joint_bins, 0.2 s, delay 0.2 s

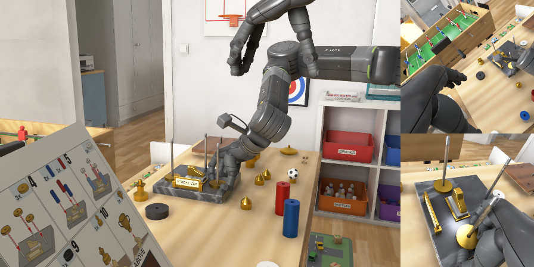R joints 101 43 -115 115 46 -91 157, 517 -241 767, 32 12 -94, 34 -94 -1, 28, tips 16 17 107, 17 75 108, 6 44 65, -10 41 58, -22 41 53. L joints 114 33 -69 107 92 -82 46, 449 25 1081, -9 -11 -99, -82 58 0, 96, tips 15 12 123, 21 -106 124, 4 -106 125, -13 -107 122, -28 -104 102. Torso joints 190. Base. Camera 596 604 1125, -4 -97 -25, -100 5 0

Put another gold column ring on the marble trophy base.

128 128 128 128 128 128 128 90 128 128 129 128 128 128 128 127 131 128 128 128 128 128 130 128 128 128 128 128 128 128 255 128 128 128 128 128 128 128 128 128 128 128 128 128 128 128 128 128 128 128
